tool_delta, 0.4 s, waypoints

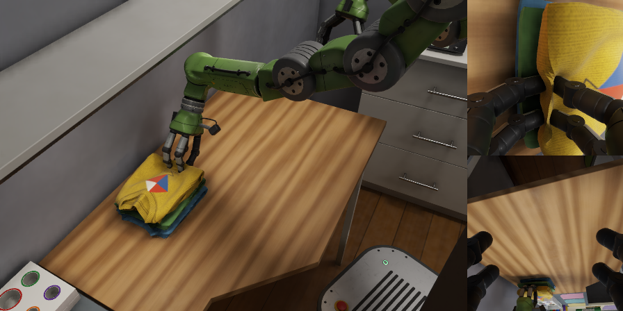R 289 621 1142, -37 85 -37, 71 0 -70, 95, tips 18 -56 147, 18 55 147, -18 55 147, -18 -55 147. L -178 747 778, -29 82 -50, -41 -58 -70, 0, tips 18 10 145, 18 -6 143, -18 -7 144, -18 10 145. Base. Camera 802, -3 68 73, 100 4 0

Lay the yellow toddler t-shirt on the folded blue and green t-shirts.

R500500500500500500501t500500500i500499500m500500500r500500500 L500499499500500500525t500511502i500483504m500484504r500511501 B500500500
